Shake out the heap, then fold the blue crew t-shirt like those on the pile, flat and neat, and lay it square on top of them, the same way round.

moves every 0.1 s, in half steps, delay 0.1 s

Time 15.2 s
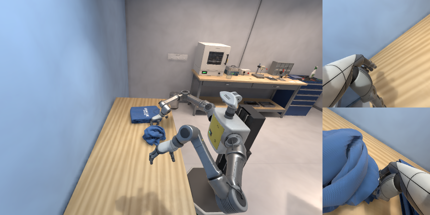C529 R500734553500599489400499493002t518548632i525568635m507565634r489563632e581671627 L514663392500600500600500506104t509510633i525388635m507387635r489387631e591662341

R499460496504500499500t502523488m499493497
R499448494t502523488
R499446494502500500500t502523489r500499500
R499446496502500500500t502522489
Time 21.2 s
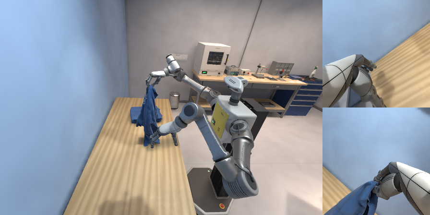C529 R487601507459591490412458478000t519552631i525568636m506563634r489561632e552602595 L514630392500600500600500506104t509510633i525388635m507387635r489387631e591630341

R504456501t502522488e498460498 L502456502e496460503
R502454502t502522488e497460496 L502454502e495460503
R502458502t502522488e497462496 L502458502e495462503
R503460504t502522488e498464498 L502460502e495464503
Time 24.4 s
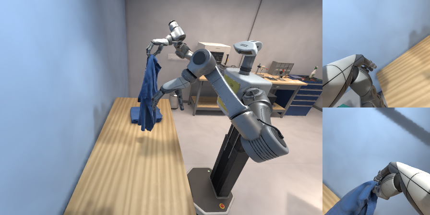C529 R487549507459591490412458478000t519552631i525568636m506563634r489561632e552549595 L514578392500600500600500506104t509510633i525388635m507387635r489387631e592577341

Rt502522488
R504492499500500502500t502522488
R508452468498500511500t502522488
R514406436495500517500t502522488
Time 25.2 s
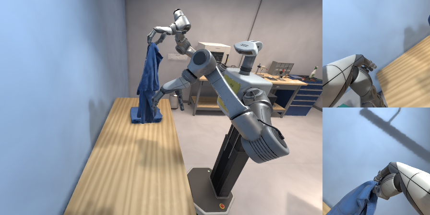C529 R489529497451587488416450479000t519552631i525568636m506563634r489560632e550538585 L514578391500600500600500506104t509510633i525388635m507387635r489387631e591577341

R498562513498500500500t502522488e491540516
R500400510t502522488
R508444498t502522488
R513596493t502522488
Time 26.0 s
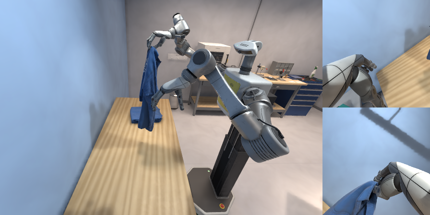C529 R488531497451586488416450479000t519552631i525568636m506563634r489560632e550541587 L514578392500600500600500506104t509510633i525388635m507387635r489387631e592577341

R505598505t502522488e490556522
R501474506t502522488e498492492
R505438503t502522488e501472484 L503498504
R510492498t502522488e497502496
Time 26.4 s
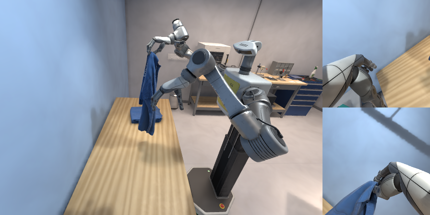C529 R487541498451586488416450479000t519552631i525568636m506563634r489560632e550545589 L513578392500600500600500506104t509510633i525388635m507387635r489387631e591577341

R508520500t502522488
Rt502522488
Rt502522488
Rt502522488
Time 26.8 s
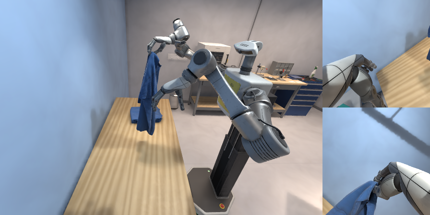C529 R488543497451586488416450479000t519552631i525568636m506563634r489560632e549545589 L514578392500600500600500506104t509510633i525388635m507387635r489387631e592577341

Rt502522488
Rt502522488
R506496501t502522488
Rt502522488
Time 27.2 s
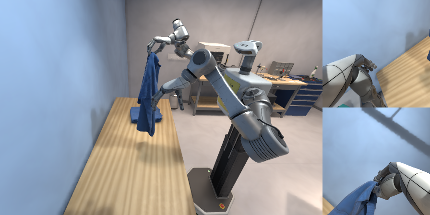C529 R488543498451587488416450479000t519552631i525568636m506563634r489560632e550545589 L514578392500600500600500506104t509510633i525388635m507387635r489387631e592577341

Rt502522488
Rt502522488
Rt502522488
R505496503t502522488
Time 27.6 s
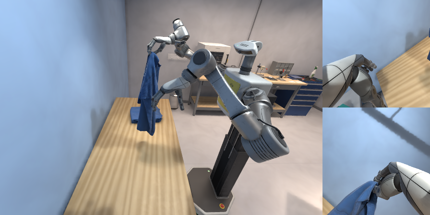C529 R488543497451587488416450479000t519552631i525568636m506563634r489560632e549545589 L514578392500600500600500506104t509510633i525388635m507387635r489387631e592577341

Rt502522488 L505498503500502502500
Rt502522488 L514500511502510508500
Rt502522488 L524502518505520515500
Rt502522488 L529504521506526519500
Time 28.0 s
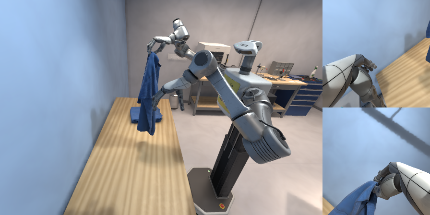C529 R488543498451587488416450479000t519552631i525568636m506563634r489560632e550545589 L516578394495600502600505499104t509510633i525388635m507387635r489387631e595579339

Rt502522488 L529504521508526519500
Rt502522488 L527506523508526519500
Rt502522488 L525506524508526519500
Rt502522488 L525508522508526519500
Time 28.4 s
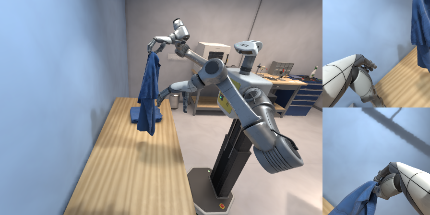C529 R489543497451587488416450479000t519552631i525568636m506563634r489560632e550545589 L520580398482598509596520481104t509510633i525388635m506387635r489387631e604586335

Rt502522488 L525506522508526519500
Rt502522488 L527506521508526519500
Rt502522488 L527506523506526519500
Rt502522488 L527508521506526519500
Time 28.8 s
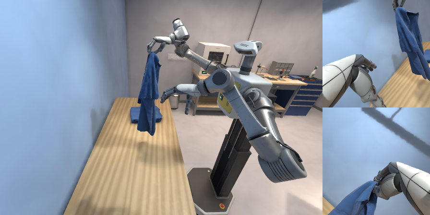C529 R488543497451587488416450479000t519552631i525568636m506563634r489560632e549545589 L525581403470594518587534464104t509510633i525388635m506387635r489387631e611596334

Rt502522488 L527506521507526517500
Rt502522488 L525506522507526517500
Rt502522488 L525506522506526519500
Rt502522488 L525508522506526519500
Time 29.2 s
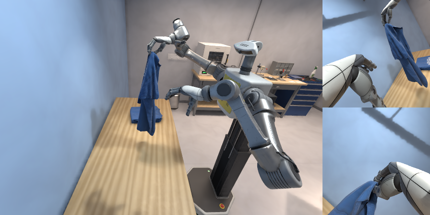C529 R488543497451587488416450479000t519552631i525568636m506563634r489560632e549545589 L529582407462588528573547451104t509510633i525388635m506387635r489387631e615609336

Rt502522488 L524506520507524517500
Rt502522488 L517502513504514511500
Rt502522488 L507500507503506504500
Rt502522488
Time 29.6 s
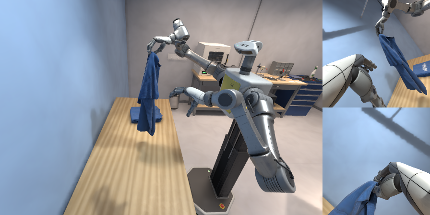C529 R489543497451587488416450479000t519552631i525568636m506563634r489560632e549545589 L532583410458583536563555445104t509510633i525388635m506387635r489387631e617617338

Rt502522488
Rt502522488
Rt502522488
R505498503t502522488 L505496503
Rt502522488 L507496505
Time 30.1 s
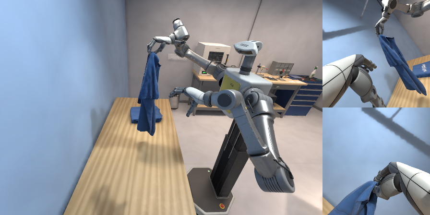C529 R488543497451587488416450479000t519552631i525568636m506563634r489560632e549545589 L532583410459584536563555445104t509510633i525388635m506387635r489387631e617616338

Rt502522488 L505498505498500500500
Rt502522488
Rt502522488 L503498504
Rt502522488
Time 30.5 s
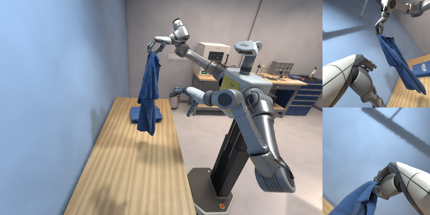C529 R488543497451587488416450479000t519552631i525568636m506563634r489560632e549545589 L532583410459584536563554445104t509510633i525388635m506387635r489387631e617616338

Rt502522488
Rt502522488
R502496502t502522488 L501496506504498499500t500498501i500502501m500502500r500502500
R500496500500504500500t502522488 L495492517514494497500t501495501i500505501m500506500r500506500e480516512
R495496497500508500500t502522488 L487486529524488497500t501492500i500508500m500509500r500509500
R491496496500510500500t502522488 L480484534528484497500t502491500i500508499m500510500r500510500
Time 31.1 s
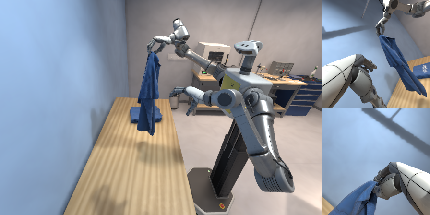C529 R488543497451587489416450481000t519552631i525568636m506563634r489560632e549544587 L531582412459582540565557450097t509506634i525394637m506392635r489391631e614619340

R491494494500510502500t502522488 L480486534530484496500t502490500m500510500r500510500e478514514
R495494495500510502500t502522488 L480484533530484496500t502490500i500505499m500510500r500510500e522452475
R497492496498510500500t502522488 L483484530528484497500t502490500i500507500m500510500r500510500e567370438
R497492495498510500500t502522488 L488486533528484497500t502490500i500510500m500511500r500510500e560348443
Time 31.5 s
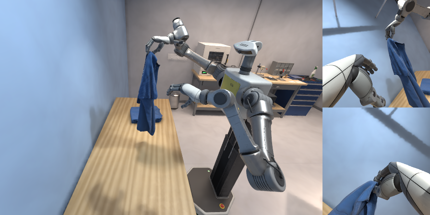C529 R485543496450587493414450487000t519552631i525568636m506563634r489560632e547542583 L525579419456574551572563471073t511493634i525402635m506405635r489405631e618608335

R497492495500510502500t502522488 L491490536530486496500t502489500i500511500m500511500r500510500e518406476
R493496495500510502500t502522488i497480492 L485490538530486496500t502490500i500511500m500506500r500506500e476476501
R487496496500510500500t502522488 L479488537530484496500t500497500i500505500m500505500r500505500e459512508
R487496494500508500500t502522488 L477488537532484496500t500498500i500505500m500504500r500504500e448522516
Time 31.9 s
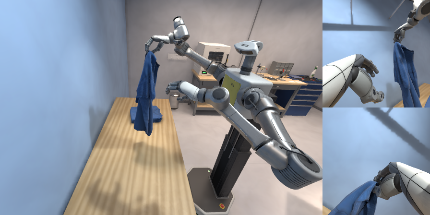C529 R484541494450586496414449493000t519552631i526568636m506563634r489560632e546541579 L522576426452564560577564492048t514480634i525416635m506417635r489416631e617597333

R491494496500508500500t502522488 L481486536532484496500i500501500m500501500e445524519
R497494496500510502500t502522488 L485484538530484498500t501488498i500507499m500503499r500502500e443524519
R499494496500510502500t502522488 L487484537530484498500t500499500i500502500m500501500e441522522
R497492495500510500500t502522488 L487484537530484496500t500495500i500503500m500503500e436524527
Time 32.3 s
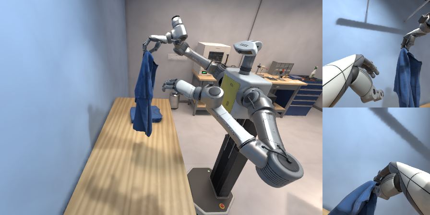C529 R481541492450586499414450499000t519552631i526568636m506563634r489560632e545539574 L517573434446552567578561515037t515474633i525421635m506420635r489419631e606601337

R493492495500510500500t502522488 L483486538529484494500t499504501i500499501m500500501e427530535
R491496496500510500500t502522488 L481486538529486494500m500499500e423540546
R491498496500510500500t502522488 L479486539530484496500e421548554
R491494496498510502500t502522488 L481486538528484497500e423552562
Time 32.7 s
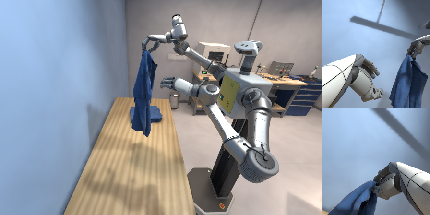C529 R479540491450587503413450505000t519552631i526568636m506563634r489560632e544537569 L513570441440538571577552537040t514477634i525420636m506421635r489420631e591608345

R495492495500510502500t502522488 L483486538528484497500t500501500e424550570
R495492495500510502500t502522488 L485486540530484496500e425546576
R495494495500508500500t502522488 L485486540530484496500
R493496495500510500500t502522488 L483486540529484494500
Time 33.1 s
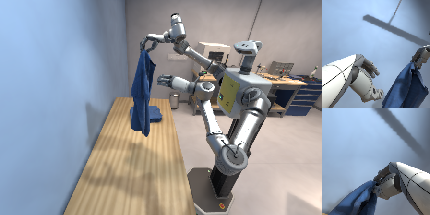C529 R477539489450586507414450511000t519552631i526568636m506563634r489560632e544535564 L508567448433525570573540555042t514478634i525420636m506420635r489420631e576617360

R493494495500510500500t502522488 L481486540529484494500
R493494493500510502500t502522488 L481486540530484496500
R493494495500510502500t502522488e501488475 L483486540530484496500
R493494495498510502500t502522488 L483484540529484494500
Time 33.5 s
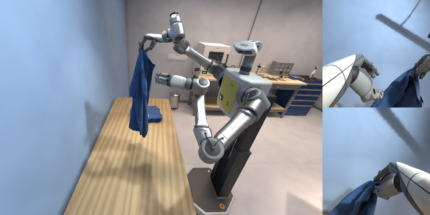C529 R475539488451587510415450516000t519552631i526568636m506563634r489560632e543534560 L504564455427514567568526569042t514478634i525420636m506420635r489420631e566622374

R495492493498508500500t502522488e503484475 L483484540527484495500e454504587
R495494493500508500500t502522488e503486473 L483484540528484497500e462500585
R495492495500508502500t502522488 L485486536528484497500e469504582
R499496496500506502500t502522488 L491492524520490496500e481502557
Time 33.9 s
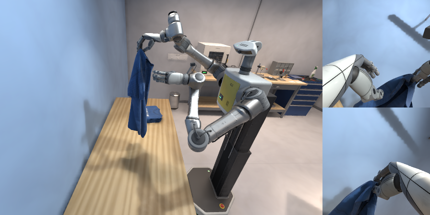C529 R472538487451586513416450522000t519552631i526568636m506563634r489560632e544530555 L499561463419502559559506581042t514478634i525420636m506420635r489420631e555624397

Rt502522488 L498496513508496498500
R504496499t502522488 L502498502
Rt502522488
R504496499t502522488
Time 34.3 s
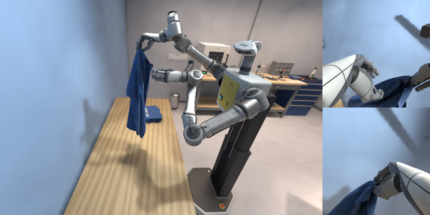C529 R472538487451586514417449524000t519552631i526567636m506563634r489560632e544530554 L498560466417500556556500583042t514478634i525420636m506420635r489420631e554624401

Rt502522488
Rt502522488
R500500500t502522488 L504498499
Rt502522488
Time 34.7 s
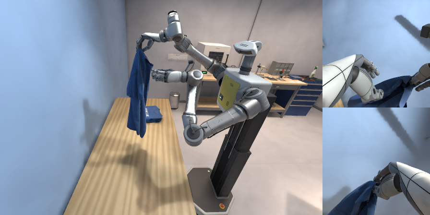C529 R472538486451586514417449524000t519552631i526567636m506563634r489560632e544530554 L498560465417500556556500583042t514478634i525420636m506420635r489420631e554624401

Rt502522488
Rt502522488
Rt502522488
Rt502522488
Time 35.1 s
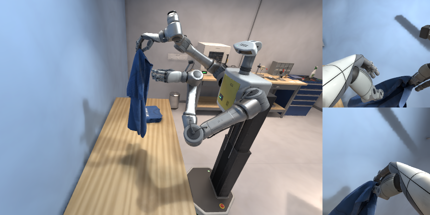C529 R471538486451586514417449524000t519552631i526567636m506563634r489560632e544530554 L498560465417500556556500583042t514478634i525420636m506420635r489420631e554624400

Rt502522488
Rt502522488
Rt502522488
Rt502522488
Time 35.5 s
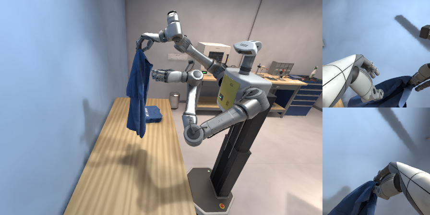C529 R471538486451586514417449524000t519552631i526567636m506563634r489560632e544530554 L498560465417500556556500583042t514478634i525420636m506420635r489420631e554624400

Rt502522488
Rt502522488 L499496504t500498500i500504500m500502500r500503500
Rt502522488 L483496516t501495500i500506500m500505500r500505500
Rt502522488 L469494529r500505500
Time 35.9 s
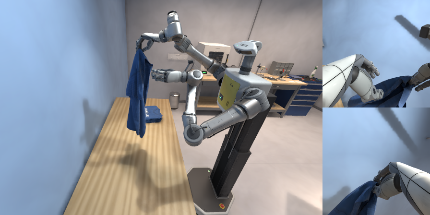C529 R471538486451586514417449524000t519552631i526567636m506563634r489560632e544530554 L496560466417500556556500583037t514476634i525424636m506422635r489423631e553623401

Rt502522488 L462494534t500499500m501500500e488486521
Rt502522488 L462494536t501491498i500506498m500502499e488484521
Rt502522488 L462494534t500499500i500500499m500502500e488486521
Rt502522488 L465494531t500497500i500501500m500501500e488488523
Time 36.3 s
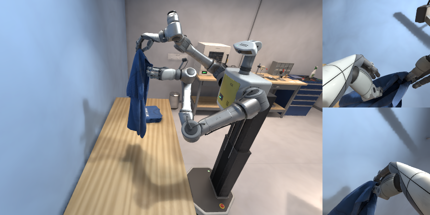C529 R471538486451586514417449524000t519552631i526567636m506563634r489560632e544530554 L488559473417500556556500583027t515470633i525429635m507425635r489425631e551621405

Rt502522488 L470496524t499504501i500497501e491490518
Rt502522488 L475498519t500502500m500500501e494492513
Rt502522488 L479498516m500501500
Rt502522488 L479498518
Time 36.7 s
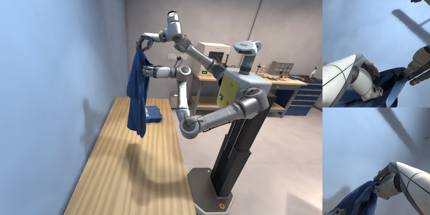C529 R471538486451586514417449524000t519552631i526567636m506563634r489560632e544530554 L481559478417500556556500583030t515473634i525427635m507426635r489425631e549618410

Rt502522488 L477498519
Rt502522488 L481498516
Rt502522488 L491498508
Rt502522488
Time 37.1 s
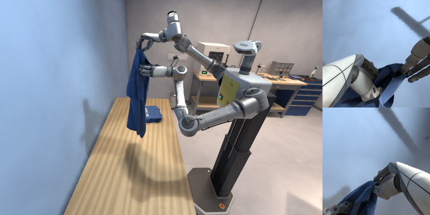C529 R471538486451586514417449524000t519552631i526568636m506563634r489560632e544530554 L476559481417500556556500583030t515473634i525426635m507426635r489425631e548617413

Rt502522488
R506496499t502522488
Rt502522488
Rt502522488
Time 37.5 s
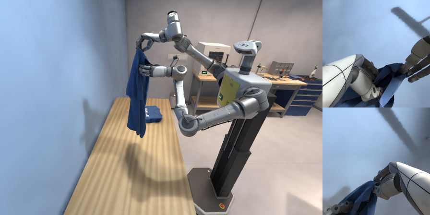C529 R471538486451586514417449524000t519552631i526568636m506563634r489560632e544530554 L477559481417500556556500583030t515473634i525426635m507426635r489425631e548618413

Rt502522488
Rt502522488 L502498502t500499500i500502500m500501500r500502500
Rt502522488 L500498502t501496500i500505500m500504500r500505500
Rt502522488 L499498504m500504500r500505500
Rt502522488 L497498505i500505500m500504500r500505500
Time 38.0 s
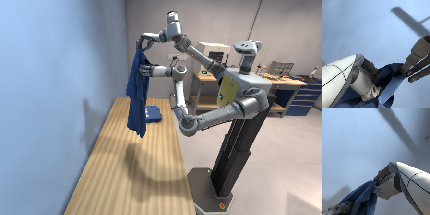C529 R471538486451586514417449524000t519552631i526568636m506563634r489560632e544530554 L476559481417500556556500583025t515470634i525430635m507429635r489429631e548617413

Rt502522488 L497498505t500497500i500505500m500504500r500505500
Rt502522488 Li500505500m500504500r500505500
Rt502522488 Lt500497500i500505500m500504500r500505500
Rt502522488 Lt500497500i500505500m500504500r500505500
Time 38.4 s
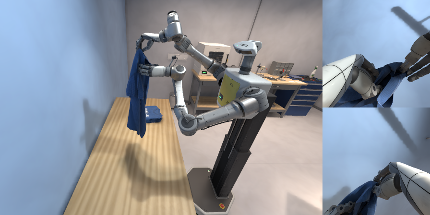C529 R471538486451586514417449524000t519552631i526568636m506563634r489560632e544530554 L475559482417500556556500583016t516467634i525436636m507434635r489435631e548617413

Rt502522488 Lt500497501i500506500m500505501r500505500
Rt502522488 Lt500497501i500506500r500505500
Rt502522488 Lt501496500i500506500m500505500r500505500
Rt502522488 Lt501494500i500506499m500506499r500505500
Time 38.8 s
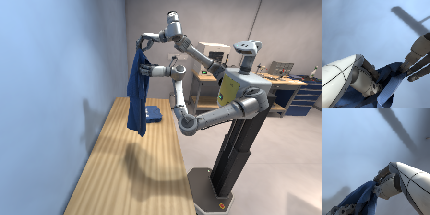C529 R471538486451586514417449524000t519552631i526567636m506563634r489560632e544530554 L475559482417500556556500583005t516463635i525443636m507440636r489442632e548617413

Rt502522488 Lt501494500i500506499m500506500r500506500
Rt502522488 Lt501495500m500506500
Rt502522488 Lt501493500m500506500
Rt502522488 Lt501494499i499503499m500502499
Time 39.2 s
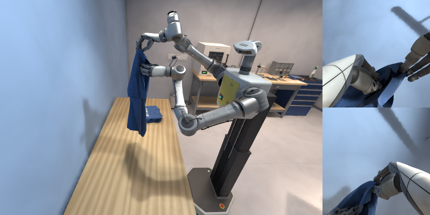C529 R471538486451586514417449524000t519552631i526567636m506563634r489560632e544530554 L475559482417500556556500583000t516461636i526447635m507446637r489448632e548617413

Rt502522488 Lt502480493i497510496m499506496
Rt502522488 Lt504468487i495516493m499511494
Rt502522488 Lt505462482i494520491m499513494
Rt502522488 Lt505462482m498512494
Rt502522488 Lt505462482
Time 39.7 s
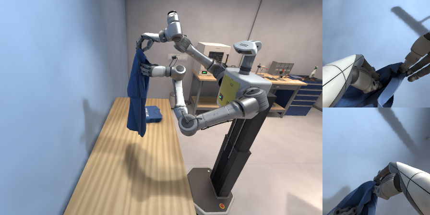C529 R471538486451586514417449524000t519552631i526567636m506563634r489560632e544530554 L475559482417500556556500583000t517460636i525447635m509447636r489448632e548617413

Rt502522488 Lt505462482
Rt502522488 Lt505462482
Rt502522488 L509492496498500498500t505462482
Rt502522488 L518484486495500495500t505462482e494482489
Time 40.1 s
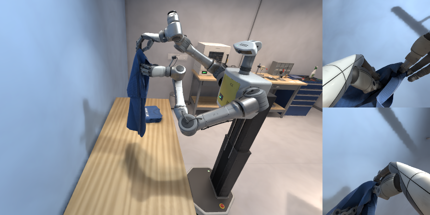C529 R471538486451586514417449524000t519552631i526567636m506563634r489560632e544530554 L475559482417500556556500583000t517459636i525447635m507447636r489448632e548617413

Rt502522488 L525478481494500491500t505462482e493476485
Rt502522488 L528478478494500489500t505462482
Rt502522488 L526476478494500489500t505462482
Rt502522488 L526478478492500489500t505462482
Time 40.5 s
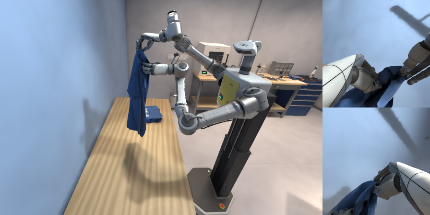C529 R471538486451586514417449524000t519552631i526567636m506563634r489560632e544530554 L479555478418508556556500583000t517459636i525447635m506447636r489448632e546612411

Rt502522488 L525478481492500489500t505462482
Rt502522488 L524478479492500491500t505462482
Rt502522488 L519482484495498493500t505462482
Rt502522488 Lt505462482
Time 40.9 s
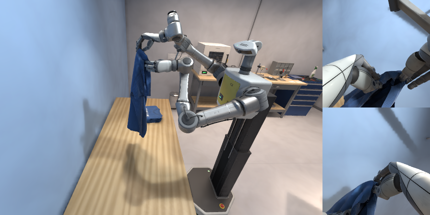C529 R471538486451586514417449524000t519552631i526567636m506563634r489560632e544530554 L484552474419516556556501583000t517459636i525447635m506447636r489448632e545608410

Rt502522488 Lt505462482
Rt502522488 Lt505462482
Rt502522488 L504498501t505462482
Rt502522488 Lt505462482
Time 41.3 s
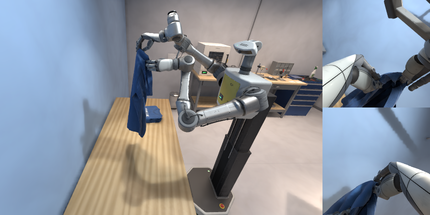C529 R471538486451586514417449524000t519552631i526567636m506563634r489560632e544530554 L484551473418518555556500583000t517459636i525447635m506447636r489448632e545608410

Rt502522488 Lt505462482
Rt502522488 Lt505462482
Rt502522488 Lt505462482
Rt502522488 Lt505462482
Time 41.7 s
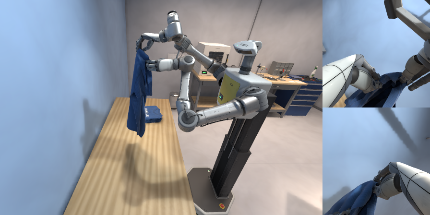C529 R471538486451586514417449524000t519552631i526567636m506563634r489560632e544530554 L485551473418517555556500583000t517459636i525447635m506447636r489448632e545608410

Rt502522488 Lt505462482
Rt502522488 Lt505462482
Rt502522488 Lt505462482
Rt502522488 Lt505462482
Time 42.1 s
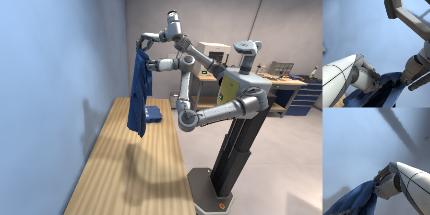C529 R471538486451586514417449524000t519552631i526567636m506563634r489560632e544530554 L485551473418518555556500583000t517459636i525447635m506447636r489448632e545608410

Rt502522488 Lt505462482
Rt502522488 Lt505462482
Rt502522488 Lt505462482
Rt502522488 Lt505462482
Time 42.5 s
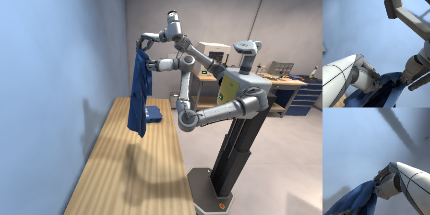C529 R471538486451586514417449524000t519552631i526567636m506563634r489560632e544530554 L485551473418517555556500583000t517459636i525447635m506447636r489448632e545608410

Rt502522488 Lt505462482
Rt502522488 Lt505462482
Rt502522488 Lt505462482
Rt502522488 Lt505462482
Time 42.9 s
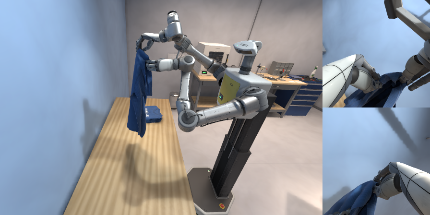C529 R471538486451586514417449524000t519552631i526567636m506563634r489560632e544530554 L485551473418517555556500583000t517459636i525447635m506447636r489448632e545608410

Rt502522488 Lt505462482
Rt502522488 Lt505462482
Rt502522488 Lt505462482
Rt501519490i497482493m500494498r500501500 Lt505462482
Rt499502498i498492497m500502500r500508500 Lt505462482
Rt496480502i499506499m500511501r500515500 Lt505462482
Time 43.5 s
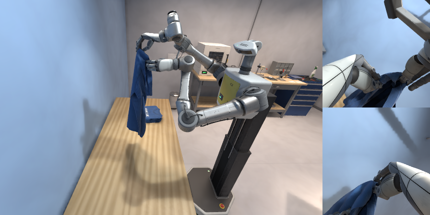C529 R471538486451586514417449524000t519551632i526567636m506563634r489563632e544530554 L485551473418517555556500583000t517459636i525447635m506447636r489448632e545608410

Rt495472503i499511500m500515501r500512499 Lt505462482
Rt495472502i500513501m501513501r500510500 Lt505462482
R504498501500500498500t498485500i500507500r500506500 Lt505462482
Rt499496500i500502500m500502500 Lt505462482
